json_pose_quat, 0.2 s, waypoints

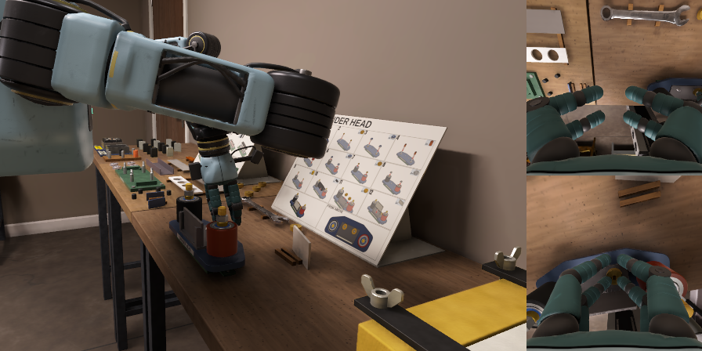R 363 -32 76, 17 -3 -99, -21 -98 0, 7, tips 19 -11 131, 19 11 131, -19 12 132, -19 -12 132. L 423 262 206, 0 -1 -100, 2 -100 1, 24, tips 19 20 109, 19 -20 109, -19 -19 109, -19 20 109. Base. Camera 62 -745 334, 46 86 -21, 88 -47 3
{"right": {"position": [0.363, -0.032, 0.076], "rotation": [0.007, 0.991, -0.103, 0.085], "gripper": 0.007, "thumb": [0.019, -0.011, 0.131], "index": [0.019, 0.011, 0.131], "middle": [-0.019, 0.012, 0.132], "ring": [-0.019, -0.012, 0.132]}, "left": {"position": [0.423, 0.262, 0.206], "rotation": [0.004, 1.000, 0.008, 0.000], "gripper": 0.024, "thumb": [0.019, 0.020, 0.109], "index": [0.019, -0.020, 0.109], "middle": [-0.019, -0.019, 0.109], "ring": [-0.019, 0.020, 0.109]}, "base": [0.000, 0.000, 0.000]}

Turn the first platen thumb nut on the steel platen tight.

{"right": {"position": [0.362, -0.021, 0.077], "rotation": [-0.026, 0.969, 0.221, 0.108], "thumb": [0.019, -0.012, 0.131], "index": [0.019, 0.012, 0.131], "middle": [-0.019, 0.012, 0.131], "ring": [-0.019, -0.012, 0.131]}, "left": {"position": [0.423, 0.261, 0.205], "rotation": [0.001, 1.000, 0.003, 0.001], "middle": [-0.019, -0.020, 0.108], "ring": [-0.019, 0.020, 0.108]}}
